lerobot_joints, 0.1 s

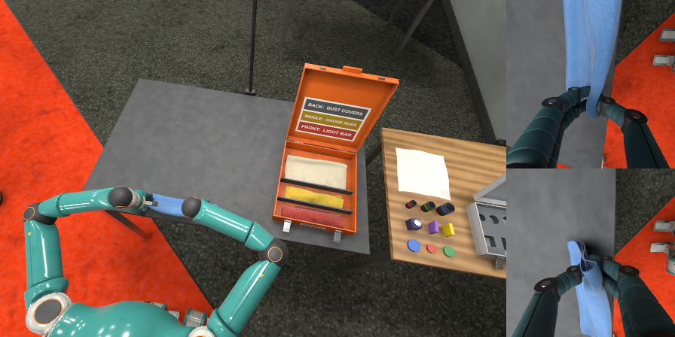R joints 122 60 -71 110 88 -92 -102, 526 -100 75, 23 -1 -97, -97 0 -23, 0, tips 0 -10 146, 12 4 147, -12 5 146. L joints 108 64 -54 115 -96 100 -106, 517 144 73, 24 0 -97, -97 -1 -24, 0, tips 0 11 146, 12 -5 148, -12 -6 147. Torso joints 317. Base. Camera 227 -304 1124, 46 4 -89, 18 -98 5
{"right_j1.pos": 122.0, "right_j2.pos": 60.1, "right_j3.pos": -70.6, "right_j4.pos": 110.1, "right_j5.pos": 88.0, "right_j6.pos": -92.1, "right_j7.pos": -102.4, "right_grip.pos": 0, "right_thumb_x.pos": 0.0, "right_thumb_y.pos": -9.7, "right_thumb_z.pos": 145.6, "right_index_x.pos": 11.5, "right_index_y.pos": 4.0, "right_index_z.pos": 147.3, "right_middle_x.pos": -11.5, "right_middle_y.pos": 4.9, "right_middle_z.pos": 146.3, "left_j1.pos": 108.1, "left_j2.pos": 64.1, "left_j3.pos": -53.9, "left_j4.pos": 115.2, "left_j5.pos": -96.1, "left_j6.pos": 100.3, "left_j7.pos": -105.6, "left_grip.pos": 0, "left_thumb_x.pos": 0.0, "left_thumb_y.pos": 11.1, "left_thumb_z.pos": 146.3, "left_index_x.pos": 11.5, "left_index_y.pos": -5.2, "left_index_z.pos": 147.9, "left_middle_x.pos": -11.5, "left_middle_y.pos": -5.8, "left_middle_z.pos": 147.2, "t1.pos": 317.4, "forward.pos": 0.0, "left.pos": 0.0, "turn_left.pos": 0.0}

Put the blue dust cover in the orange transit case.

{"right_j1.pos": 124.3, "right_j2.pos": 60.0, "right_j3.pos": -70.0, "right_j4.pos": 108.6, "right_j5.pos": 87.9, "right_j6.pos": -93.3, "right_j7.pos": -103.4, "right_grip.pos": 0, "right_thumb_x.pos": 0.0, "right_thumb_y.pos": 20.3, "right_thumb_z.pos": 127.6, "right_index_x.pos": 11.5, "right_index_y.pos": -20.6, "right_index_z.pos": 132.7, "right_middle_x.pos": -11.5, "right_middle_y.pos": -17.0, "right_middle_z.pos": 134.3, "left_j1.pos": 111.3, "left_j2.pos": 64.5, "left_j3.pos": -54.2, "left_j4.pos": 113.5, "left_j5.pos": -95.3, "left_j6.pos": 100.7, "left_j7.pos": -106.7, "left_grip.pos": 0, "left_thumb_x.pos": 0.0, "left_thumb_y.pos": -20.1, "left_thumb_z.pos": 127.6, "left_index_x.pos": 11.5, "left_index_y.pos": 20.8, "left_index_z.pos": 133.7, "left_middle_x.pos": -11.5, "left_middle_y.pos": 17.9, "left_middle_z.pos": 133.8, "t1.pos": 314.8, "forward.pos": 0.1, "left.pos": -0.1, "turn_left.pos": 0.0}
